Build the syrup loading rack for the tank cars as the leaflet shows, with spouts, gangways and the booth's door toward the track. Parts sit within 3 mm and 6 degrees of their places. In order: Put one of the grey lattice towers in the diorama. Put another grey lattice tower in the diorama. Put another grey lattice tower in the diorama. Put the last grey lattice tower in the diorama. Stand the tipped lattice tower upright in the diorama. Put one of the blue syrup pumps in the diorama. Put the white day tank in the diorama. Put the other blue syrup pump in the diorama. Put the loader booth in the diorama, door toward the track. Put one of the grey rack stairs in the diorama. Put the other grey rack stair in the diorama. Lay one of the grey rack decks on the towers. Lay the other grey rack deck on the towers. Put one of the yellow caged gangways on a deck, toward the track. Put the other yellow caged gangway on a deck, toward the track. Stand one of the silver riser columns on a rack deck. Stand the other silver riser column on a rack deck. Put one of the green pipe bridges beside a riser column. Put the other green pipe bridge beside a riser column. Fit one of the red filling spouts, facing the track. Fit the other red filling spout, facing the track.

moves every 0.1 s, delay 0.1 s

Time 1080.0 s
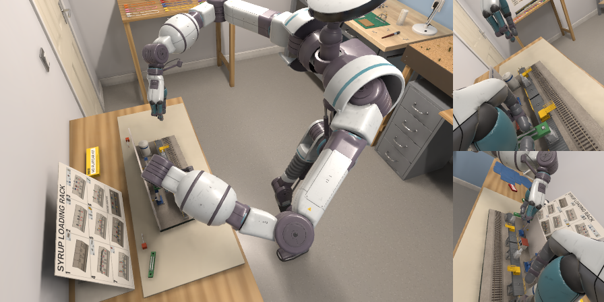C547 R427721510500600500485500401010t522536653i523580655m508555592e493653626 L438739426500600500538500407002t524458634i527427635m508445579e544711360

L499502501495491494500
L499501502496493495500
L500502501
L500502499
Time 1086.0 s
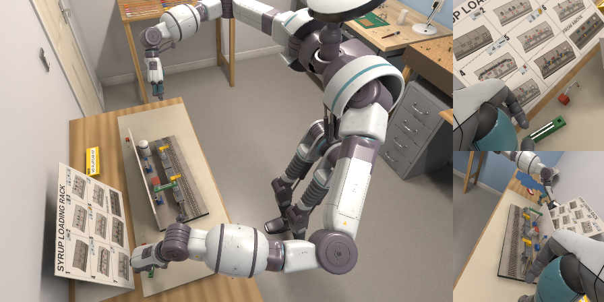C547 R422720545500600501503501400010t522536653i523580655m508555592e505653637 L431759353500600500600500503007t524462633i526422636m508446593e571712345

hold
hold
L496503508
L492507516
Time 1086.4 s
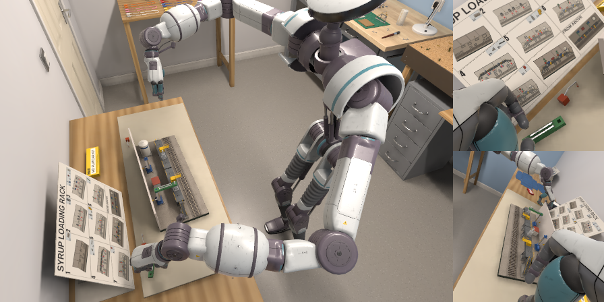C547 R422720545500600501503501400010t522536653i523580655m508555592e505653637 L431759354500600500600500503007t524462633i526422636m509446593e571712345

L492512518
L494514513
L497515507
L499514503500501500500
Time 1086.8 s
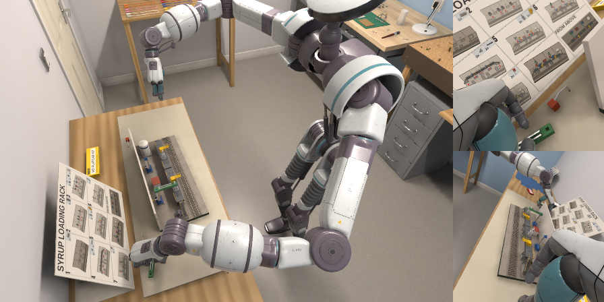C547 R422720545500600501503501400010t522536653i523580655m508555592e505653637 L429763360500600500600500503007t524462633i526422636m508446593e568715347

hold
L500503500500500500500
L500500500
hold
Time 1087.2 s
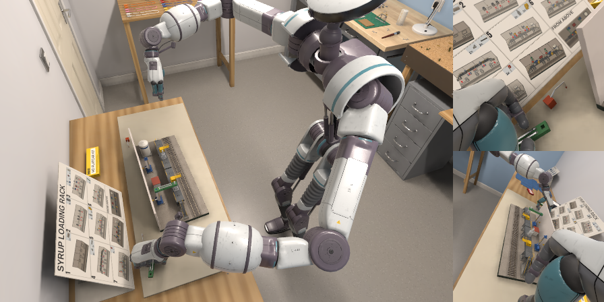C547 R422720545500600501503501400010t522536653i523580655m508555592e505653637 L429766360500600500600500502007t524462633i526422636m508446593e568716349

hold
Lt500497500i500504500
Lt500495500i501505500
Li501505500
Lt500497500i501505500
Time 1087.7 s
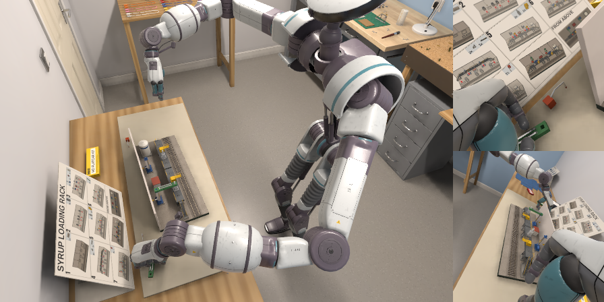C547 R422720545500600501503501400010t522536653i523580655m508555592e505653637 L429766360500600500600500503003t524459633i527425636m509446593e568716349

Lt500502500i500501500
Lt500499498i500502498m500500499
Lt500497497i500504497m500500496
Lt501494497i501506497
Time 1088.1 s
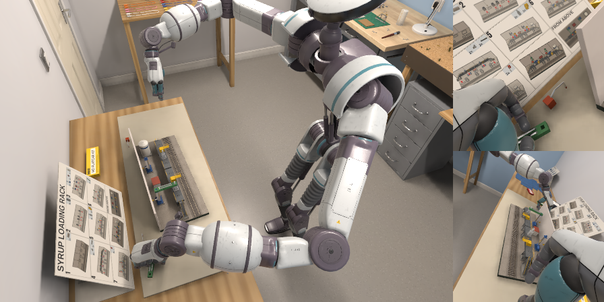C547 R422720545500600501503501400010t522536653i523580655m508555592e505653637 L429766360500600500600500503002t524459633i527428636m509446593e568716349

Lt501494498m500500496
L500499500m500500496
L500497500m500500496
L500494500m500500496
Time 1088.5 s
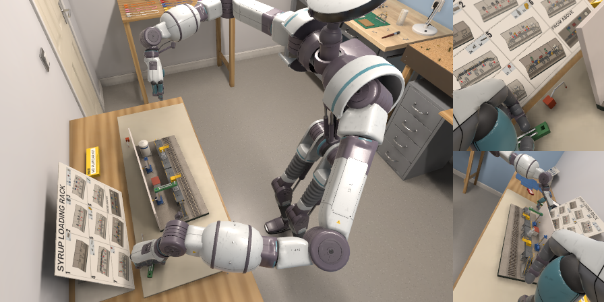C547 R422720545500600501503501400010t522536653i523580655m508555592e505653637 L429766360500600500600500503002t524459633i527428635m509446587e568716349

L500490500m500500496
L501488500
L500491500m500500496
L500496500
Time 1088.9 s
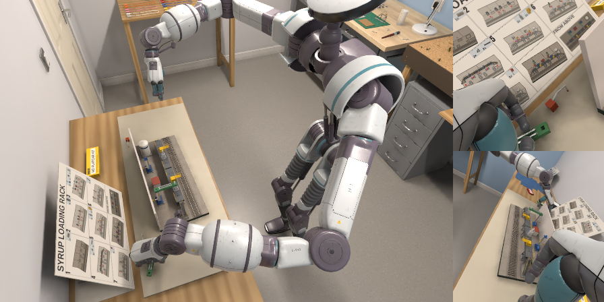C547 R422720545500600501503501400010t522536653i523580655m508555592e505653637 L429763360500600500600500503002t524459633i527428635m509445582e568715348

hold
Lm500499498
hold
L500493500e499494497
L500481500
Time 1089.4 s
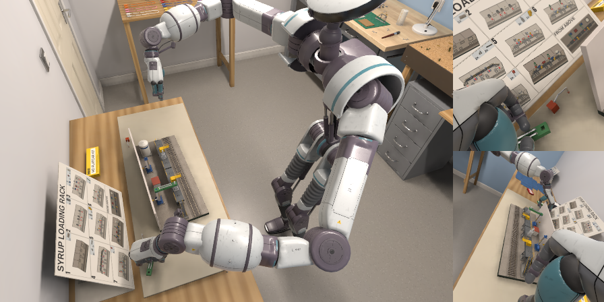C547 R422720545500600501503501400010t522536653i523580655m508555592e505653637 L429762360500600500600500503002t524459633i527428635m509445578e568715348

L500467501
L500459503500501500500
L499455509500503499500
L497450519500506499500
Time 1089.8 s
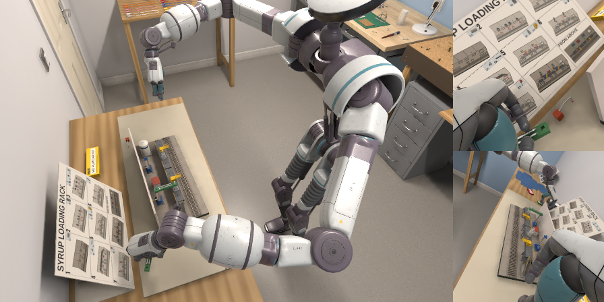C547 R422720545500600501503501400010t522536653i523580655m508555592e505653637 L429751361500600500600500502002t524459633i527428635m509444578e567711345

L497455532500510499500
L496463545500514499500
L495475555500517499500
L494484560500518499500e476497510
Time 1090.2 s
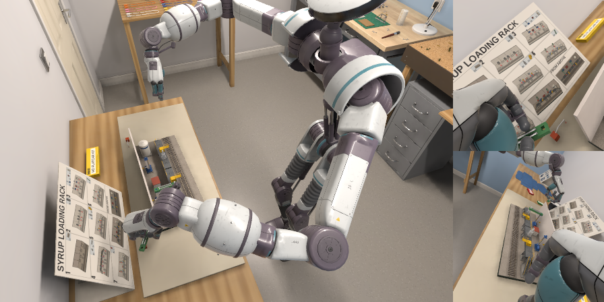C547 R422720545500600501503501400010t522536653i523580655m508555592e505653637 L428733372500600499599500490002t524459633i527428635m509444578e561706345

L494489561501519499500
L494493561501519499500
L494496562501520499500
L495499562501520500500
